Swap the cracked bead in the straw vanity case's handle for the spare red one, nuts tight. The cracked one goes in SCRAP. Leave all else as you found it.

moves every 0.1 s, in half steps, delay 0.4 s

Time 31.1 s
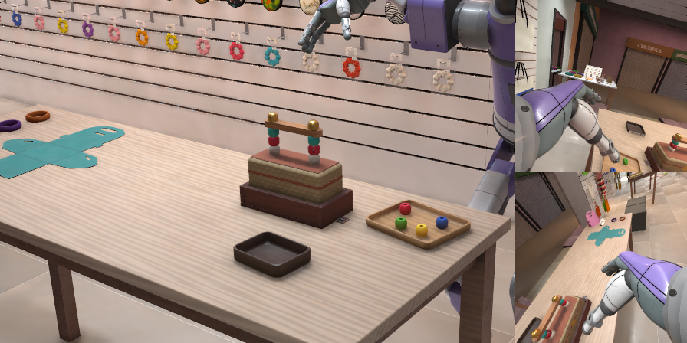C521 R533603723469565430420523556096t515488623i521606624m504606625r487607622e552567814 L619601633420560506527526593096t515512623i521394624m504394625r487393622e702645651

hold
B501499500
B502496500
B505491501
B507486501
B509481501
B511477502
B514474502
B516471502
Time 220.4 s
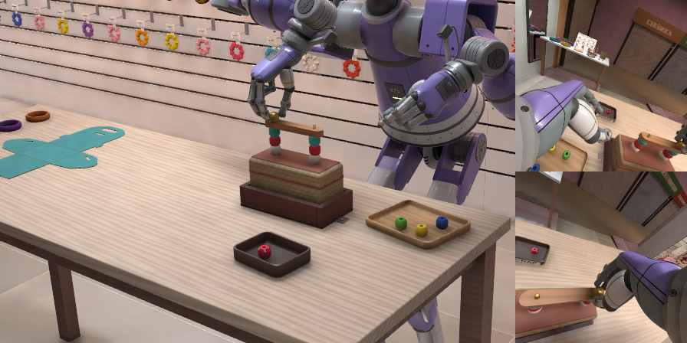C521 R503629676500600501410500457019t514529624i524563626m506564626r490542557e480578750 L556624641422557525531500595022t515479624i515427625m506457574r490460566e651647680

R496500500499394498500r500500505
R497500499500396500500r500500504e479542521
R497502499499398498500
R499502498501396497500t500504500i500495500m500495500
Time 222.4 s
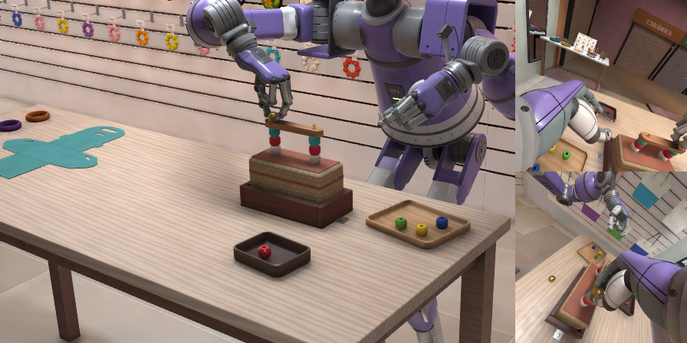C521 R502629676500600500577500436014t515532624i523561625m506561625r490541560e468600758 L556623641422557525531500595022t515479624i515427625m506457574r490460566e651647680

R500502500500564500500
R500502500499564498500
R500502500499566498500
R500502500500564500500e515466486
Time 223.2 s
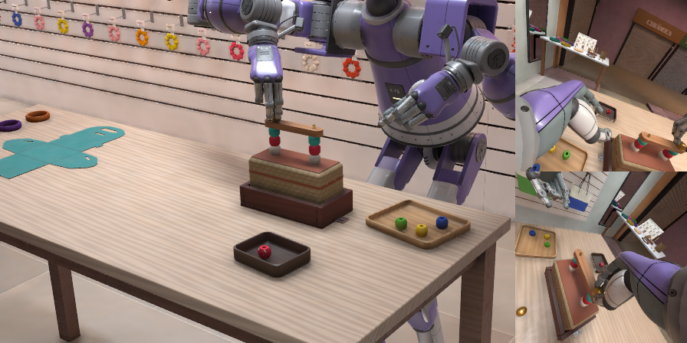C521 R502629676500600500490500400014t515533624i523561626m506561626r490543556e467588765 L556623641422557525531500595022t515479624i515427625m506457574r490460566e651647680

R502502499500564500500e535476458
R502500499500564500500
R502500499500564500500
R502502499500564500500
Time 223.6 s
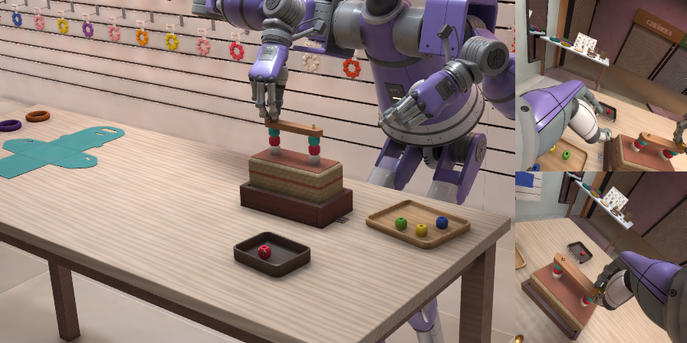C521 R502629676500600501446500416014t515533624i523561625m506561626r490543556e473583758 L556623641422557525531500595022t515479624i515427625m506457574r490460566e651647680

R503502501500564500500e543490456
R503502501501552502500
R503500501501526502500
R500502500500508500500
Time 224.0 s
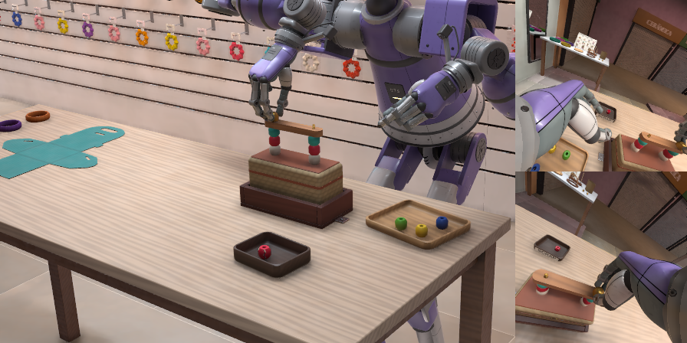C521 R503629676500600500414500450013t514533624i523560625m506562626r490543556e480580748 L556623641422557525530500595022t515479624i515427625m506457574r490460566e651647680

R500502500
hold
R500500500
hold
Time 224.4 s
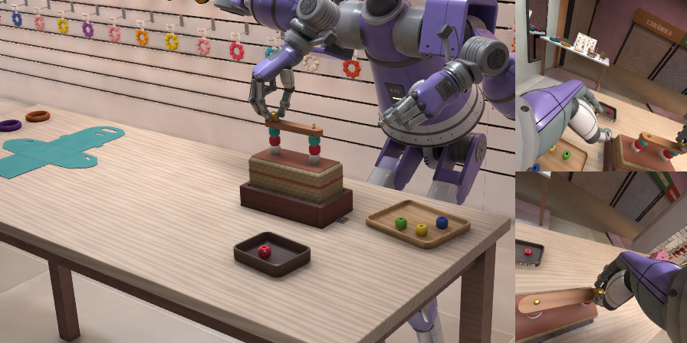C521 R503629676500600500403500478013t514533624i523560625m506562626r490543556e485579744 L556623641422557525531500595022t515479624i515427625m506457574r490460566e651647680

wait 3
Rt501510497i499495498m500494497
Rt499500500i500499500m500499500
Rt500499500i500501500m500501500
Rt500499500i500502500m500501500
Rt500498500i500502500m500502500
Rt500498500i500502500m500502500
Rt500496500i499504500m500504500
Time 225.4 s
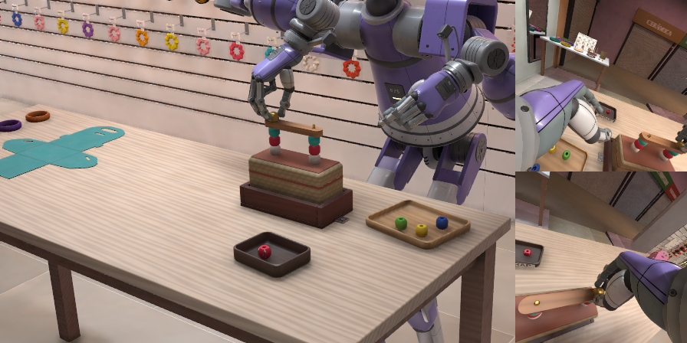C521 R502629676500600500403500478018t514531624i524562626m506564626r490543556e485579744 L556623641422557525531500595022t515479624i515427625m506457574r490460566e651647680

Rt500498500
Ri500502500r500499501
Rt501499500m500500499r500499505
R501500502500490500500t501497500i501502500m500501499r500498506
R501500502500470500500r500498506
R501500502500446500500r500499505
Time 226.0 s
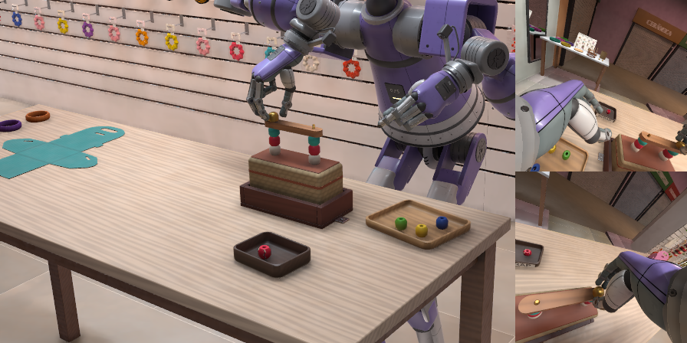C521 R503629676500600500403500478025t514528624i523567626m506568626r490543556e485579744 L556623641422557525531500595022t515479624i515427625m506457574r490460566e651647680

R500498500500424500500e451510553
R498498501499410498500
R498498501499406498500e446522567
R498500501499406498500t501505500i500494500m500495500r500500501
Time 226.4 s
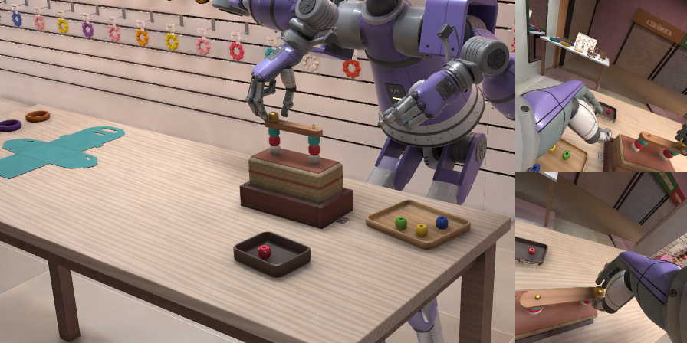C521 R503629676500600500407500463029t514525624i524568626m506569625r490540563e481579748 L556623641422557525531500595022t515479624i515427625m506457574r490460566e651647680

R498502501500408500500t501511500m500489500
R498502501497428499500i500494500m500495500
R500502500497462499500t500504500i500494500m500501500e487512520
R500502500500484500500t500503499i500497499m500497499
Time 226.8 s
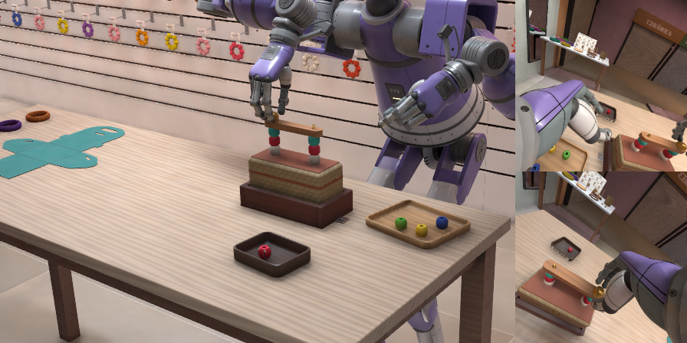C521 R503629676500600500449500414029t515525624i524569626m506569625r490540566e470584761 L556623641422557525531500595022t515479624i515427625m506457574r490460566e651647680

Rt500510496i499494498m500492497r500500497
Rt500514495i498494497m500490496
Rr500500497
Rt500514496i499494498m500491497r500500497
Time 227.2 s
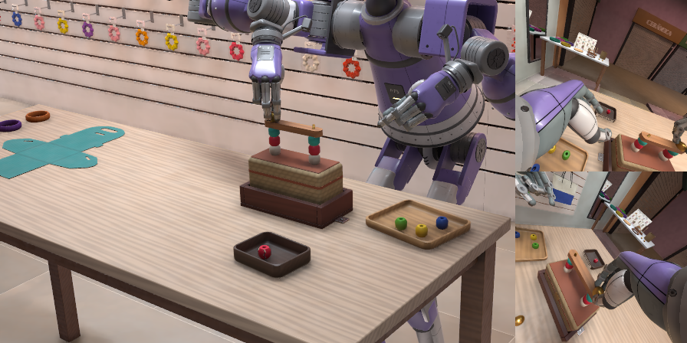C521 R503629676500600499489499401017t516532625i524562626m506564626r490540566e467588766 L556623641422557525531500595022t515479624i515427625m506457574r490460566e651647680

R500502500500510500500
R500500500500528500500r500500497
R500502500500544500500t500515495r500501497
R500502500500552500500t501513495
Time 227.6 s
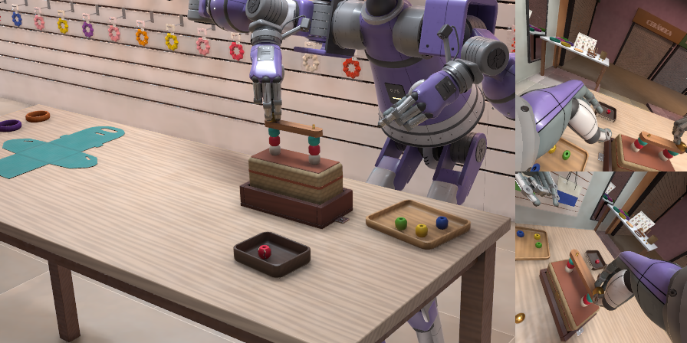C521 R503629676500600500491500400014t516533624i523561625m506562625r490540563e467588766 L556623641422557525531500595022t515479624i515427625m506457574r490460566e651647680

R500502500500556500500t502514495m500490496r500501497
R500502500500558500500t503516495i498493498m499488495
R500500500500544500500t503518494i498492498m499487495r500501498e524478472
R500500500500522500500t503519493i498492497m499487494
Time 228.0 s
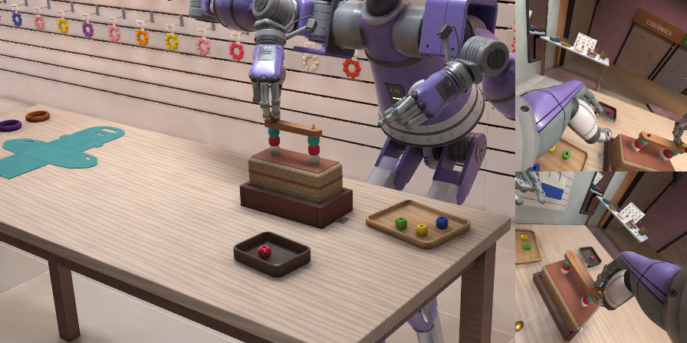C521 R503629676500600500468500405014t514533624i524560625m506563626r490541559e469585762 L556623641422557525531500595022t515479624i515427625m506457574r490460566e651647680

Rt504519493r500502499
hold
hold
R500500500
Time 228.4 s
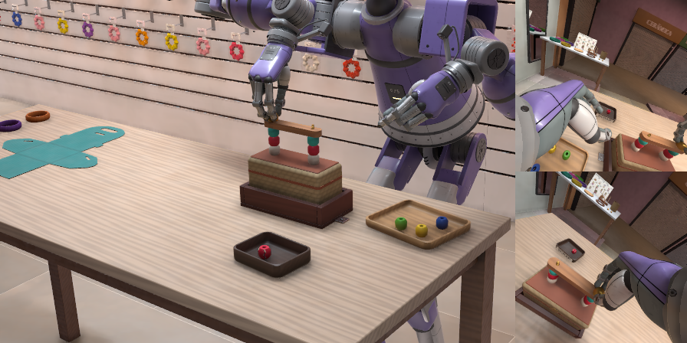C521 R503629676500600500439500421013t514533624i524560625m506563626r490542557e473582758 L556623641422557525531500595022t515479624i515427625m506457574r490460566e651647680

hold
hold
hold
R501500502500516500500
R501502502500532500500
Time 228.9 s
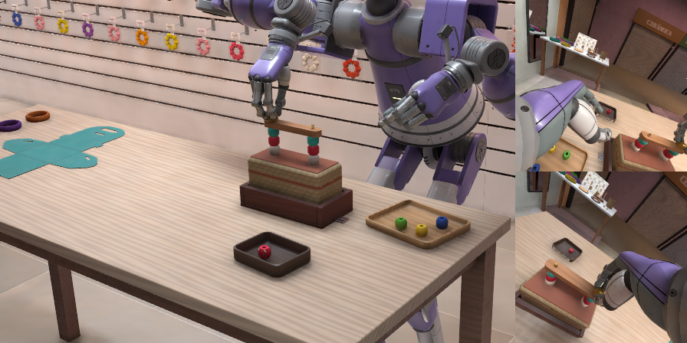C521 R503629676500600500437500422013t514533624i523560625m506562625r490544555e474581757 L556623641422557525531500595022t515479624i515427625m506457574r490460566e651647680

R500502500502542499500
R500502500502546499500
R501502502500548500500
R501502502500546500500e531488469
R501502502500548500500
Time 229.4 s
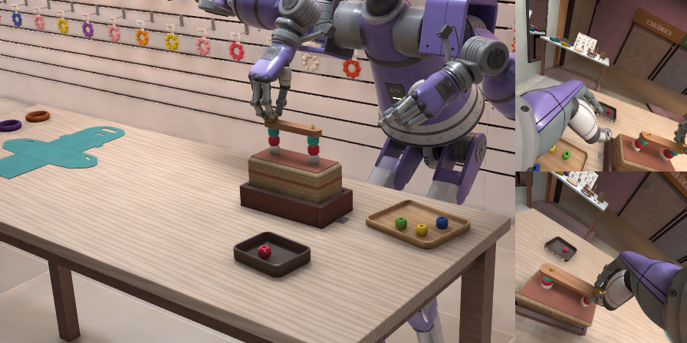C521 R503629676500600500423500436013t514534624i523560625m506563625r490544555e476580753 L556623641422557525531500595022t515479624i515427625m506457574r490460566e651647680

R501502502500546500500
R500502500500528500500
R500502500
hold
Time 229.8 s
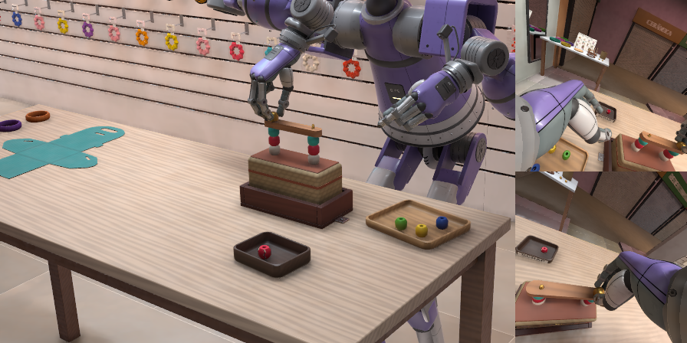C521 R503629676500600499406500466013t514534624i523560625m506563625r490544555e483578747 L556623641422557525531500595022t515479624i515427625m506457574r490460566e651647680

hold
Rt502510497i499496499m500493497
Rt500499500i500499500m500499500
R501502502502500499500i500501500m500501500
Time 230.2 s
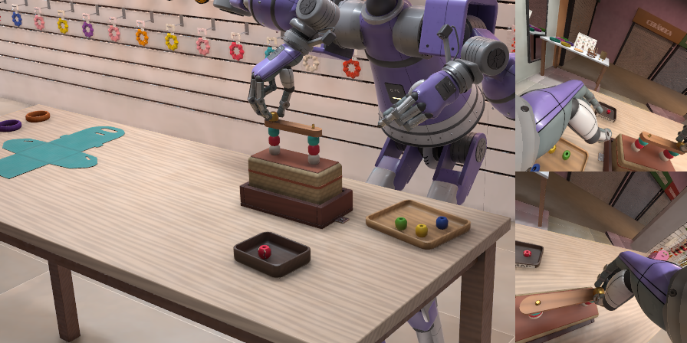C521 R503629676500600499402500478013t514533624i523560625m506563625r490544555e485579744 L556623641422557525531500595022t515479624i515427625m506457574r490460566e651647680

Rt500499500i500502500m500501500
Rt500499500i500502500m500502500
Rt500498500i500502500m500502500
R500500500t500492500i500507499m500507499r500498504
Rt501493500i499509499r500499505
Ri499507500m500503500r500499505
Rt501498501i500502501r500499505
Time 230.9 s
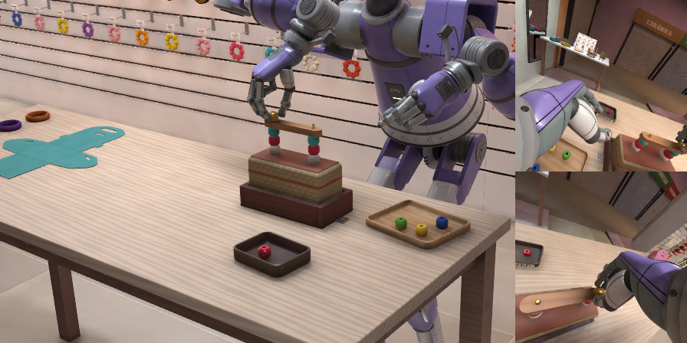C521 R503629676500600500402500478019t514531624i524563625m506566626r490544555e485579744 L556623641422557525531500595022t515479624i515427625m506457574r490460566e651647680

Rr500499505
Rt500499500r500499504
Ri500499500
hold
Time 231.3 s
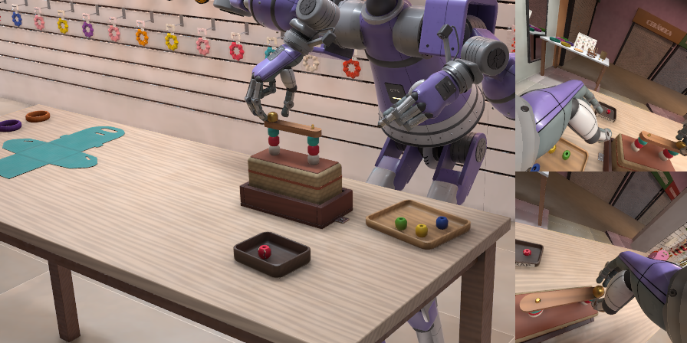C521 R503629676500600500402500478033t515524624i523572625m506572625r490542560e485579744 L556623641422557525531500595022t515479624i515427625m506457574r490460566e651647680

hold
Rt500505500i500495500m500494500
Rt500511500i500489500m500489500
Rt500511500i500489500m500489500
Rt500503500i500494500m500499499
Rt500499500i500498500m500498499
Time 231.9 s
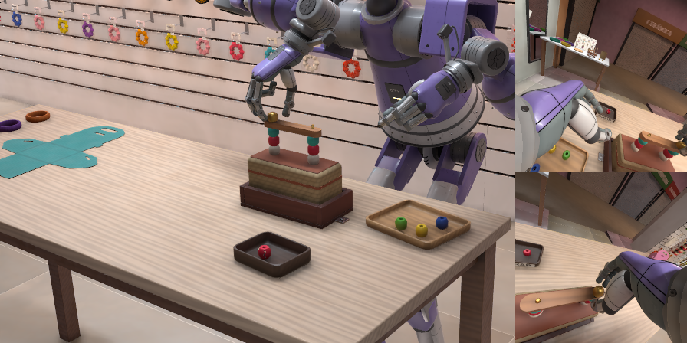C521 R503629676500600500402500478033t515523624i524571625m506571625r490541566e485579744 L556623641422557525531500595022t515479624i515427625m506457574r490460566e651647680

Rt501507497i499495498m500494497r500500499
Rt501515496i498491497m500490497r500500497
Rt502519494i498489496m500488496
R502500499t501514496i499492498m500491497
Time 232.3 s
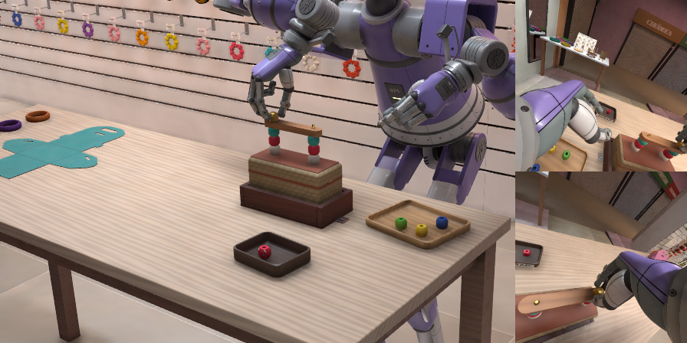C521 R502629676500600500402500478017t515531624i524562626m506564626r490541566e485579744 L556623641422557525531500595022t515479624i515427625m506457574r490460566e651647680

Rt500504499i500497500m500497499r500500501
Rt500498500i500501500m500501500r500500502
Rt500498500i500502500m500502500
Rt500497500i500502499m500502499
Rt500497500i500502499m500502499
Rt500498500
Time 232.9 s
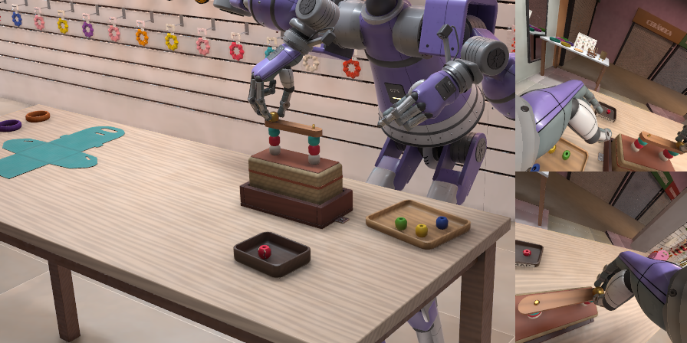C521 R502629676500600500402500478016t515532624i524562626m506564626r490541564e485579744 L556623641422557525531500595022t515479624i515427625m506457574r490460566e651647680

Ri499501500m499501500
R500500500498496501500t500499500i499502500m499502500
R500500500499480503500t500497500i500504500m500503500r500500501
R500500500501458502500
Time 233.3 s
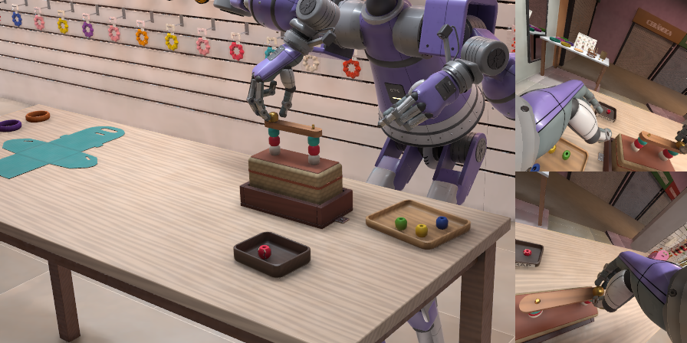C521 R503629676500600500402500478022t515529624i524565625m506566625r490541565e485579744 L556623641422557525531500595022t515479624i515427625m506457574r490460566e651647680

R500498500500434500500t500497500e460502545
R498498501499416498500
R498498501500406500500
R498500501500404500500t500502501i500498500m500497500e449528563
R498502501500406500500t500508501i500492500m500491500
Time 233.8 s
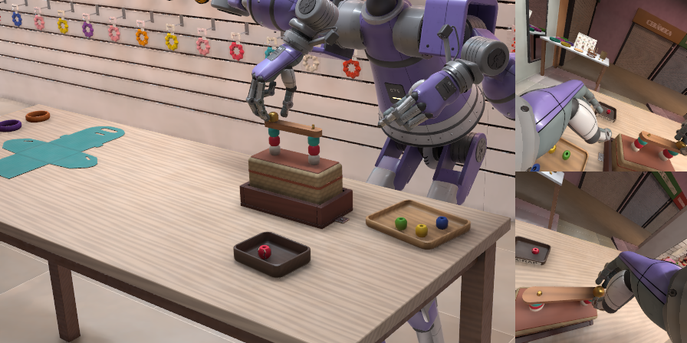C521 R503629676499600500409499458028t515526624i524569625m506569625r490541566e480579749 L556623641422557525531500595022t515479624i515427625m506457574r490460566e651647680

R498502501499416498500t500501500i500498500m500499500
R498502501499444498500t501509498i499495499m500495499r500500499
R498500501499474498500t502515495i499493498m500493497r500500497
R500500500500494500500t502521493i498489497m500489496
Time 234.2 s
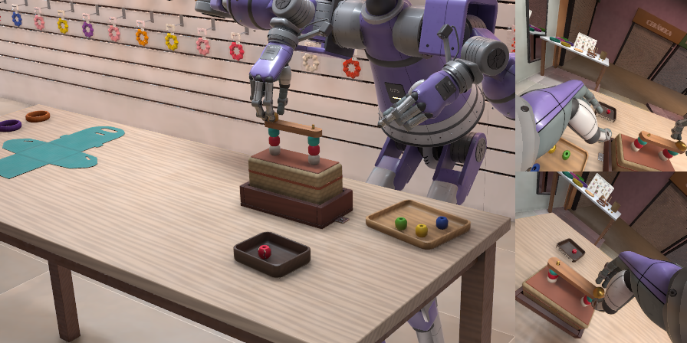C521 R503629676499600500457500410027t515526624i524568625m506568625r490541566e469585762 L556623641422557525531500595022t515479624i515427625m506457574r490460566e651647680

Rr500500497
Ri499493498m499490496r500500497
Rt502516494
R500502500500502500500t501511497i500497499m499494498r500501497
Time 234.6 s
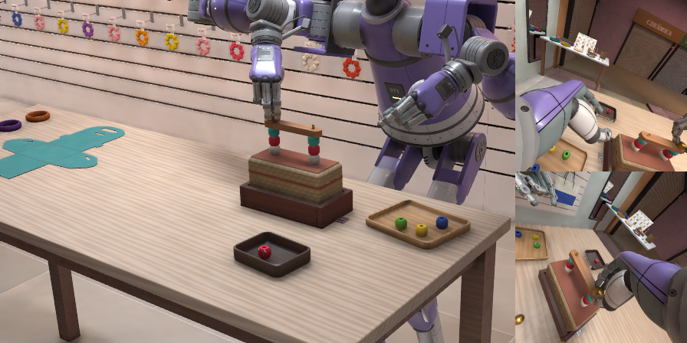C521 R502629676500600499490499401015t515533623i524561625m506563625r490541564e467589766 L556623641422557525531500595022t515479624i515427625m506457574r490460566e651647680

R500502500500518500500t500505499i500499500m500497499
R500502500500538500500t500504499i499500500r500501499e514478484
R499502498502554499500r500500501
R500502500502564499500
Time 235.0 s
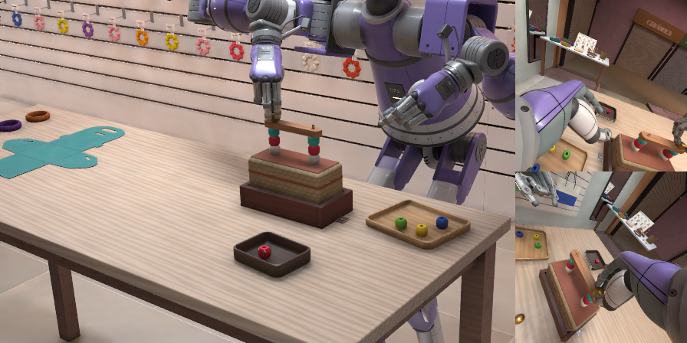C521 R503629676500600499490499401013t515533623i523560624m506562625r490541561e467588766 L556623641422557525531500595022t515479624i515427625m506457574r490460566e651647680

R502502499500566500500t503506499r500499502
R502502499500564500500t503508498i500497499m500495498e535474458
R500502500500542500500t504509498m500494498
Ri500497499m500492497r500501499
